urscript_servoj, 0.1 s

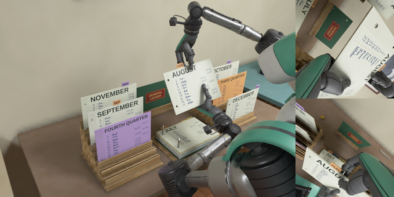R joints 116 36 -84 77 98 -107 55, 509 -156 358, -51 11 -85, 84 -18 -52, 12, tips 15 33 124, 24 60 125, 7 60 125, -10 40 62, -22 40 55. L joints 56 3 -91 97 -60 -74 -98, 450 -185 279, 47 -32 82, -84 13 53, 0, tips 16 -38 124, 22 -51 126, 3 -50 124, -13 -48 122, -27 -49 110. Torso joints 258. Base. Camera -27 659 738, 60 -64 -48, -72 -69 2
servoj([2.0310, 0.6252, -1.4738, 1.3524, 1.7066, -1.8659, 0.9633]) # right
rq_move(224) # right
set_thumb([0.015, 0.033, 0.124]) # right
set_index([0.024, 0.060, 0.125]) # right
set_middle([0.007, 0.060, 0.125]) # right
set_ring([-0.010, 0.040, 0.062]) # right
set_little([-0.022, 0.040, 0.055]) # right
servoj([0.9809, 0.0486, -1.5915, 1.6870, -1.0532, -1.2838, -1.7106]) # left
rq_move(255) # left
set_thumb([0.016, -0.038, 0.124]) # left
set_index([0.022, -0.051, 0.126]) # left
set_middle([0.003, -0.050, 0.124]) # left
set_ring([-0.013, -0.048, 0.122]) # left
set_little([-0.027, -0.049, 0.110]) # left
set_torso([0.258])
set_base([0.000, 0.000, 0.0000])

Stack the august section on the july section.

servoj([2.0363, 0.6138, -1.4725, 1.3300, 1.7055, -1.8724, 0.9529]) # right
set_thumb([0.015, 0.034, 0.124]) # right
set_ring([-0.010, 0.040, 0.064]) # right
set_little([-0.021, 0.039, 0.059]) # right
servoj([0.9816, 0.0491, -1.5913, 1.6880, -1.0528, -1.2833, -1.7123]) # left
set_thumb([0.019, -0.066, 0.110]) # left
set_index([0.019, -0.030, 0.116]) # left
set_middle([0.005, -0.045, 0.120]) # left
set_ring([-0.012, -0.044, 0.120]) # left
set_base([0.000, 0.000, 0.0003])
